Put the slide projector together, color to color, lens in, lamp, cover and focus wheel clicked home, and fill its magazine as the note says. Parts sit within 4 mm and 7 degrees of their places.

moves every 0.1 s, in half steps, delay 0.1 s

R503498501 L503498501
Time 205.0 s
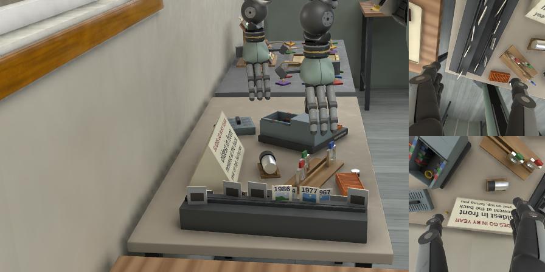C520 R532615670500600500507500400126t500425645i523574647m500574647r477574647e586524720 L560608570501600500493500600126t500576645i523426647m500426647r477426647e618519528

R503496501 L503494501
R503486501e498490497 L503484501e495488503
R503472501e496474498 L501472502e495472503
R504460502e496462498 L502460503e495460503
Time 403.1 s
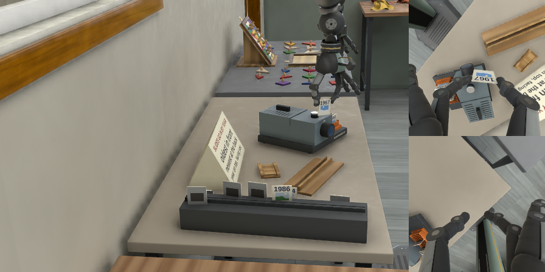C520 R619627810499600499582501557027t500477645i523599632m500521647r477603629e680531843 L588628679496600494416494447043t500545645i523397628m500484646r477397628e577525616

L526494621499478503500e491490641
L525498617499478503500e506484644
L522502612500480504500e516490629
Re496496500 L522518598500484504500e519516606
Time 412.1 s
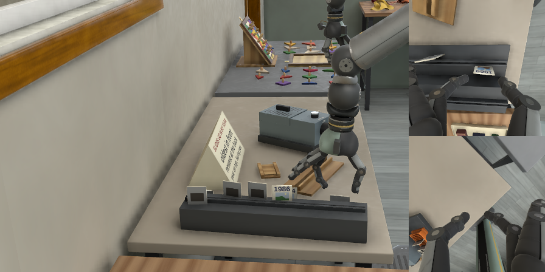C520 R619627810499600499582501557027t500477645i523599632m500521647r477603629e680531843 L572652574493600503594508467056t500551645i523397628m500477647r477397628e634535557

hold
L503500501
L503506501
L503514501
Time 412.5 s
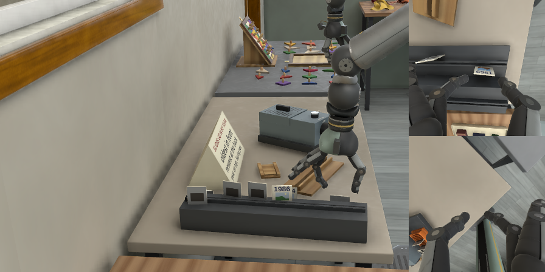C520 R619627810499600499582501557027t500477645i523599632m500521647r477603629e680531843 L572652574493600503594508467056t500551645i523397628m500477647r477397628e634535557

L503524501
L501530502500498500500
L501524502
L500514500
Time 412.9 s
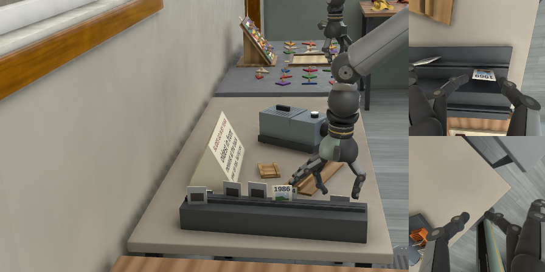C520 R619627810499600499582501557027t500477645i523599632m500521647r477603629e680531843 L572658575493600503594507468056t500551645i523397628m500477647r477397628e631537558

hold
hold
L503498501
hold
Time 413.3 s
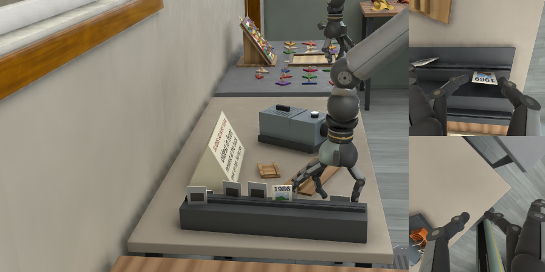C520 R619627810499600499582501557027t500477645i523599632m500521647r477603629e680531843 L572660575493600503594507468056t500551645i523397628m500477647r477397628e630537558

hold
L502498499
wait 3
Lt500495500m500505501
Lm500507499
Lm500508498
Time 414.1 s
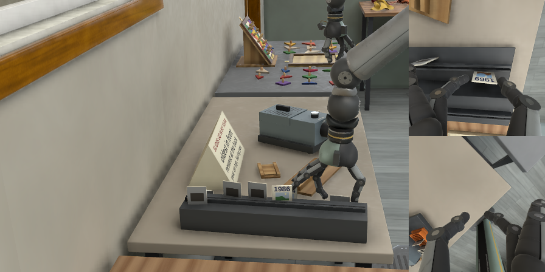C520 R619627810499600499582501557027t500477645i523599632m500521647r477603629e680531843 L572660574493600503594507468052t500549645i523397628m500479647r477397628e630537558

Lm500508498
Lm500507498
Lt500498500m500508498
Lt500496499m500508497
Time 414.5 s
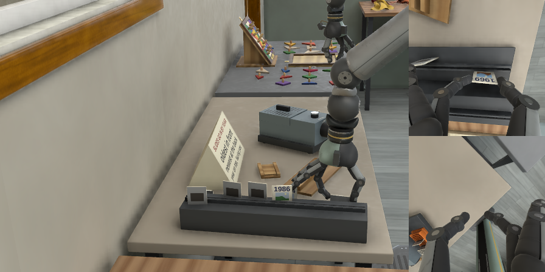C520 R619627810499600499582501557027t500477645i523599632m500521647r477603629e680531843 L572660574493600503594507468045t500547645i523397628m500485646r477397628e630537558

Lt500495499
Lt500493499
Lt500492500
Lt500491500
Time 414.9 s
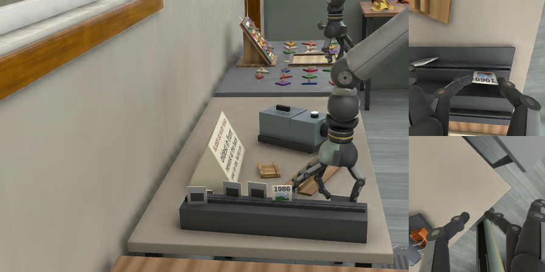C520 R619627810499600499582501557027t500477645i523599632m500521647r477603629e680531843 L572660574493600503594507468044t500547644i523397628m500486645r477397628e630537558

hold
hold
L502492499
L503482501
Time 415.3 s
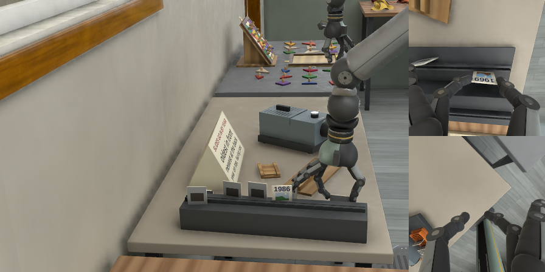C520 R619627810499600499582501557027t500477645i523599632m500521647r477603629e680531843 L572660574493600503594507468044t500546645i523397628m500485646r477397628e630537558

L502466503500502500500
L502450508
L504438523500508500500
L509434541499516498500
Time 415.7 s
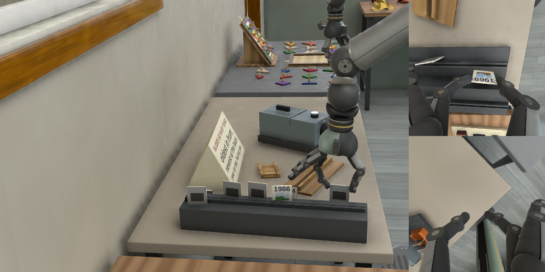C520 R619627810499600499582501557027t500477645i523599632m500521647r477603629e680531843 L572651576493600503594507466044t500546645i523397628m500484646r477397628e634536557

L513444566496524498500
L514456589496532498500
L515472607498538497500
L518482621498544497500
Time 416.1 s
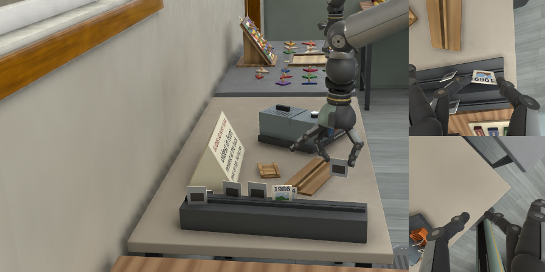C520 R619626810499600499582501557027t500477645i523599632m500521647r477603629e680531843 L575640592495600502585506447044t500546645i523397628m500484646r477397628e635534556

L522486623498546497500
L521486626498548497500e414496540
L521486626496548498500
L520486624496546498500
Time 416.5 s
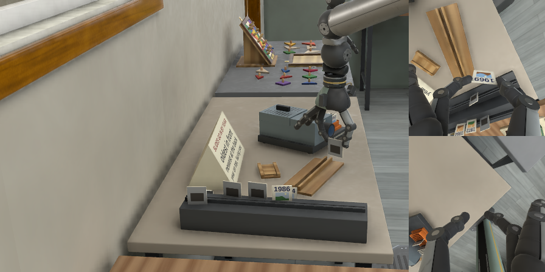C520 R619626810499600499582501557027t500477645i523599632m500521647r477603629e680531843 L579637619498600501561502421044t500546645i523397628m500484646r477397628e621534562

L522488623498546497500
L520486624498546497500e398498591
L522486623496544498500e398492604
L520486624497544499500e403478625
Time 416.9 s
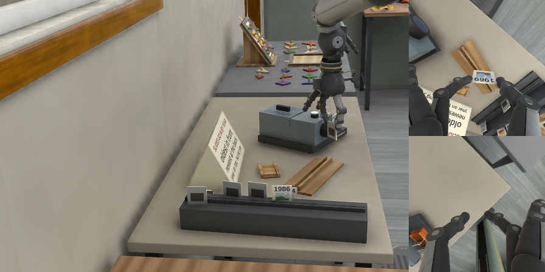C520 R619627810500600499582501557027t500477645i523599632m500521647r477603629e680531843 L583634646500600498530498405044t500546645i523397628m500484646r477397628e598534578

L521486626497546499500e413474637
L522486623496546500500e427466650
L523486625497546499500e445472654
L522486623498546501500e463482645
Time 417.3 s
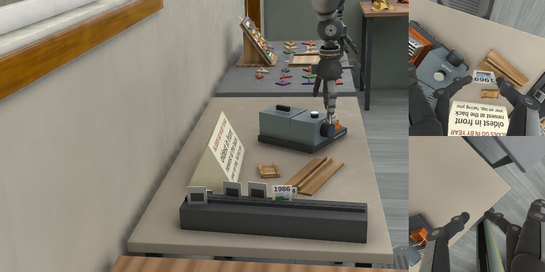C520 R619627810499600499582501557027t500477645i523599632m500521647r477603629e680531843 L587632673499600495495494400044t500546645i523397628m500484646r477397628e579528608

L521486622497548502500e478482646
L520488620497546502500e493468649
L523490621498546501500e508474643
L521492617497544502500e516488629
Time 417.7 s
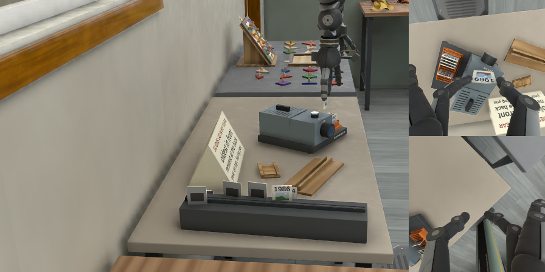C520 R619627810500600499582501557027t500477645i523599632m500521647r477603629e680531843 L591629700495600492461491409044t500546645i523397628m500484646r477397628e574523642

L518510600497538499500e520508608
L516528581498530501500
L511546556501522502500
L505556534500514500500
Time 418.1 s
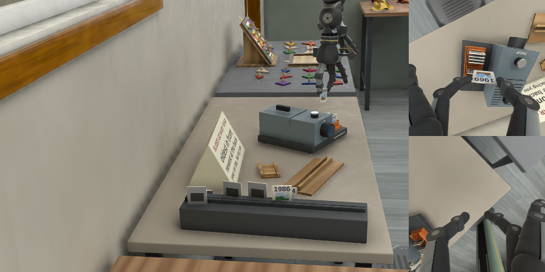C520 R619627810499600499582501557027t500477645i523599632m500521647r477603629e680530843 L594633721493599491438488423044t500546645i523397628m500484646r477397628e578523667

L503556514500506500500e508552523
L504548502
L501532497
L501514497
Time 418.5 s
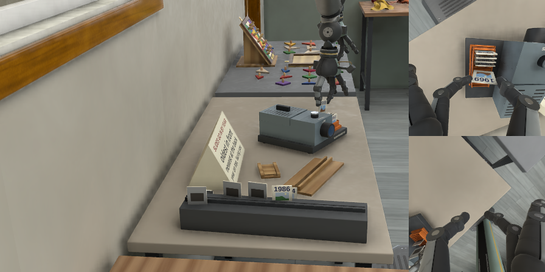C520 R619627810499600499582501557027t500477645i523599632m500521647r477603629e680531843 L594645724493599491434488425044t500546645i523397628m500484646r477397628e580533673

L502504496
hold
hold
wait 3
L500498496
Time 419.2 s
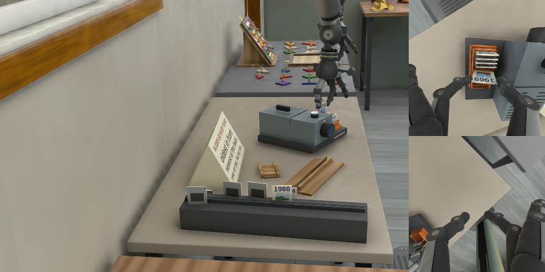C520 R619627810499600499582501557027t500477645i523599632m500521647r477603629e680531843 L594646724492599491434488425044t500546645i523397628m500484646r477397628e580535673

hold
hold
hold
L507502492501502502500
L508508486500502504500
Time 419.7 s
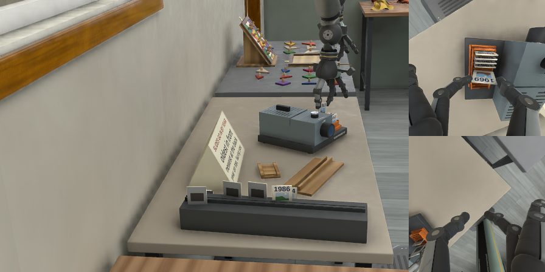C520 R619627810499600499582501557027t500477645i523599632m500521647r477603629e680531843 L594646724492599491434488425044t500546645i523397628m500484646r477397628e580535673

L506512490
L504512495
L503510498
L503506501502500499500
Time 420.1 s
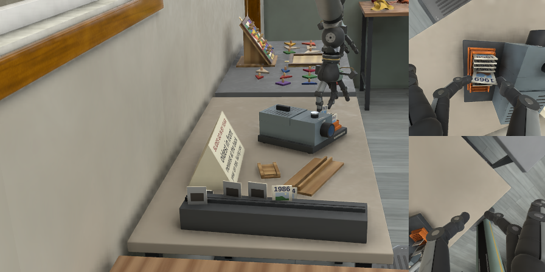C520 R619627810499600499582501557027t500477645i523599632m500521647r477603629e680531843 L595649722491599491434487426044t500546645i523397628m500484646r477397628e580536673

L501506497508500493500
L498510492514500488500
L493514488515500487500
L494516490515500489500
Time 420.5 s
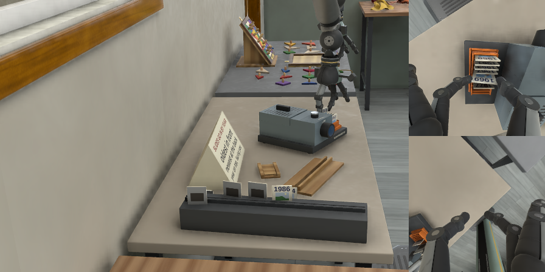C520 R619627810499600499582501557027t500477645i523599632m500521647r477603629e680531843 L595651722496600496434494425044t500546645i523397628m500484646r477397628e578538667

L496516493511500491500
L500514496506500494500
L501508497
hold
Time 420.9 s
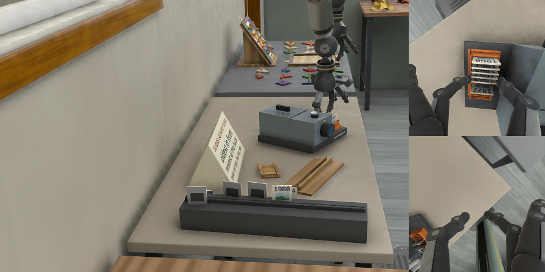C520 R619627810499600499582501557027t500477645i523599632m500521647r477603629e680531843 L594654721503600504434505425044t500545645i523397628m500484646r477397628e576541659

hold
hold
Lt500511499m500496499
Lt500514498
Lt500514498
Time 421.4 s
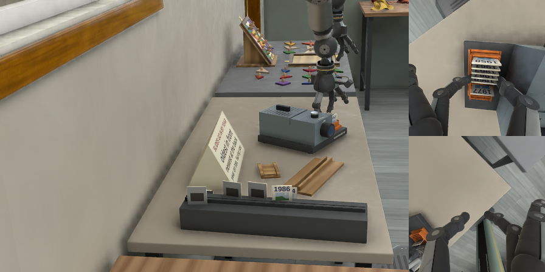C520 R619627810499600499582501557027t500477645i523599632m500521647r477603629e680531843 L594655721503600505434505425045t500546645i523397628m500483645r477397628e576541659

Lt500505500m500494500
Lt500497501m500496501
Lt500492502
Lt500491502
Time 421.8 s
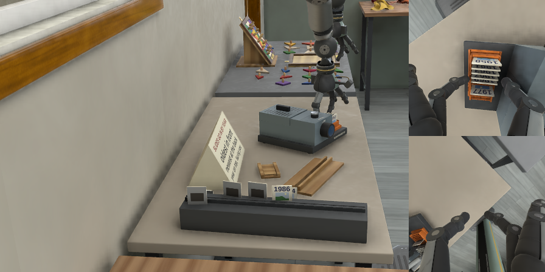C520 R619627810499600499582501557027t500477645i523599632m500521647r477603629e680531843 L594655721503600504434505425061t500556644i523397628m500478645r477397628e576542659

Lt500496501m500500501
Lt500499500
Lt500501500
hold
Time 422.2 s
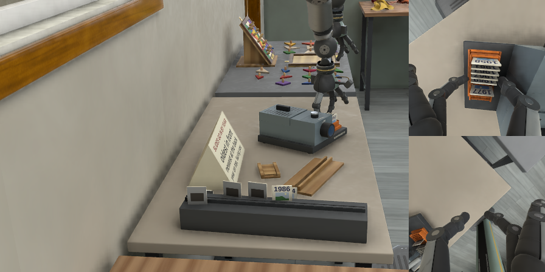C520 R619627810499600499582501557027t500477645i523599632m500521647r477603629e680531843 L594655721503600504434505425055t500550645i523397628m500477646r477397628e576542659

hold
L501492497
L501480497
L501458497
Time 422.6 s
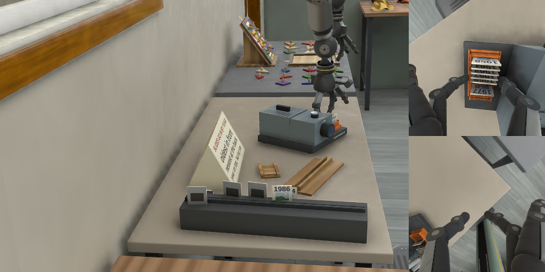C520 R619627810499600499582501557027t500477645i523599632m500521647r477603629e680531843 L594654721503600504434505425056t500550645i523397628m500477646r477397628e576541659

L501438495
L498428480500504500500e493444479
L490428462500508500500
L479442436500512500500
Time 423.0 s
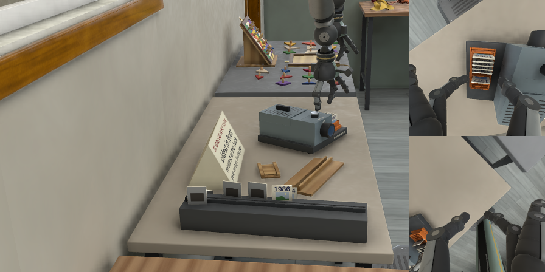C520 R619627810499600499582501557027t500477645i523599632m500521647r477603629e680531843 L594643720502600505433505426056t500550645i523397628m500477646r477397628e575533656

L473466412500516500500
L466484393499520498500
L461494384499522498500e506476398
L459498380499522498500e513474394
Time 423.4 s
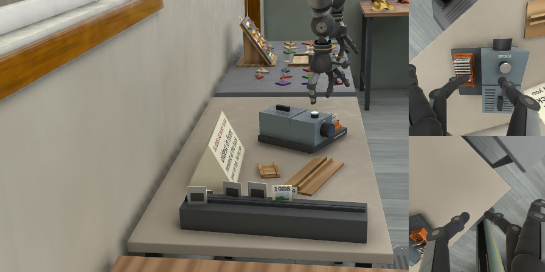C520 R619627810499600499582501557027t500477645i523599632m500521647r477603629e680531843 L588634702503600504424505435056t500550645i523397628m500477646r477397628e574524637

L461500379500522500500
L460500378500524500500
L460500378498524501500e537506387
L461498379498524501500e545526389
